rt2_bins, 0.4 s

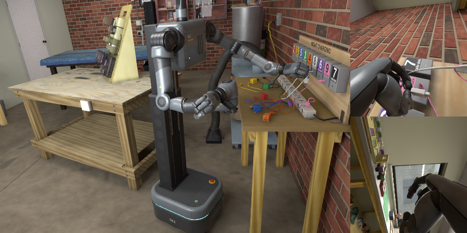R 385 -487 1055, -59 -65 -49, 45 -76 47, 16, tips 17 24 107, 26 69 109, 6 44 75, -13 40 67. L 676 261 1048, 89 22 -39, -43 67 -60, 0, tips 16 -37 108, 24 -50 109, 6 -44 71, -13 -41 62. Base. Camera 843 -1241 1438, -54 75 -39, 83 56 -8

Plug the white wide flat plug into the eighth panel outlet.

0 128 128 128 128 128 128 213 128 128 128 128 128 128 128 128 128 128 128 128 128 128 126 128 128 128 255 128 128 128 128 128 128 128 128 128 128 128 128 128 128 128
